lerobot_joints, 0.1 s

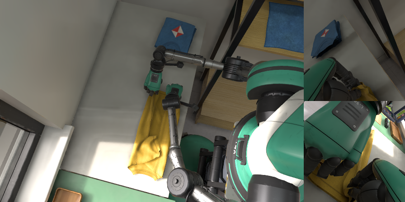R joints 12 30 -6 76 68 -88 -92, 408 -284 35, 1 1 -100, 3 100 1, 0, tips 14 46 123, 21 53 126, 2 52 125, -13 47 122, -28 49 110. L joints 46 -12 -89 58 62 -42 -24, 302 -274 34, 0 0 -100, 1 100 0, 0, tips 15 -41 123, 22 -51 126, 6 -50 125, -13 -47 121, -28 -49 109. Torso joints 447. Base. Camera 319 169 1199, 8 -32 -94, -97 -24 0
{"right_j1.pos": 12.1, "right_j2.pos": 29.9, "right_j3.pos": -5.7, "right_j4.pos": 76.5, "right_j5.pos": 67.8, "right_j6.pos": -87.8, "right_j7.pos": -91.9, "right_grip.pos": 0, "right_thumb_x.pos": 14.5, "right_thumb_y.pos": 46.0, "right_thumb_z.pos": 123.2, "right_index_x.pos": 21.4, "right_index_y.pos": 53.2, "right_index_z.pos": 126.2, "right_middle_x.pos": 1.7, "right_middle_y.pos": 52.4, "right_middle_z.pos": 124.5, "right_ring_x.pos": -12.8, "right_ring_y.pos": 46.7, "right_ring_z.pos": 122.0, "right_little_x.pos": -28.1, "right_little_y.pos": 49.4, "right_little_z.pos": 109.5, "left_j1.pos": 46.4, "left_j2.pos": -12.3, "left_j3.pos": -88.6, "left_j4.pos": 57.7, "left_j5.pos": 62.4, "left_j6.pos": -42.1, "left_j7.pos": -24.1, "left_grip.pos": 0, "left_thumb_x.pos": 14.8, "left_thumb_y.pos": -40.7, "left_thumb_z.pos": 123.4, "left_index_x.pos": 22.0, "left_index_y.pos": -51.2, "left_index_z.pos": 126.0, "left_middle_x.pos": 5.6, "left_middle_y.pos": -50.4, "left_middle_z.pos": 125.2, "left_ring_x.pos": -12.5, "left_ring_y.pos": -46.9, "left_ring_z.pos": 121.4, "left_little_x.pos": -27.8, "left_little_y.pos": -49.0, "left_little_z.pos": 109.1, "t1.pos": 447.3, "forward.pos": 0.0, "left.pos": 0.0, "turn_left.pos": 0.0}

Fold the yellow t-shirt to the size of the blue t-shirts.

{"right_j1.pos": 11.7, "right_j2.pos": 30.4, "right_j3.pos": -5.5, "right_j4.pos": 79.7, "right_j5.pos": 67.8, "right_j6.pos": -89.0, "right_j7.pos": -89.2, "right_grip.pos": 0, "right_thumb_x.pos": 21.7, "right_thumb_y.pos": 86.4, "right_thumb_z.pos": 95.6, "right_index_x.pos": 18.5, "right_index_y.pos": 25.2, "right_index_z.pos": 111.3, "right_middle_x.pos": 4.7, "right_middle_y.pos": 40.6, "right_middle_z.pos": 118.3, "right_ring_x.pos": -12.8, "right_ring_y.pos": 47.5, "right_ring_z.pos": 122.0, "right_little_x.pos": -28.0, "right_little_y.pos": 49.4, "right_little_z.pos": 109.5, "left_j1.pos": 47.4, "left_j2.pos": -10.2, "left_j3.pos": -88.1, "left_j4.pos": 62.2, "left_j5.pos": 61.4, "left_j6.pos": -43.4, "left_j7.pos": -21.9, "left_grip.pos": 0, "left_thumb_x.pos": 22.1, "left_thumb_y.pos": -82.4, "left_thumb_z.pos": 96.4, "left_index_x.pos": 18.1, "left_index_y.pos": -22.8, "left_index_z.pos": 110.8, "left_middle_x.pos": 4.9, "left_middle_y.pos": -37.7, "left_middle_z.pos": 118.2, "left_ring_x.pos": -12.5, "left_ring_y.pos": -47.7, "left_ring_z.pos": 121.9, "left_little_x.pos": -27.7, "left_little_y.pos": -48.9, "left_little_z.pos": 109.1, "t1.pos": 447.4, "forward.pos": 0.1, "left.pos": 0.1, "turn_left.pos": 0.0}
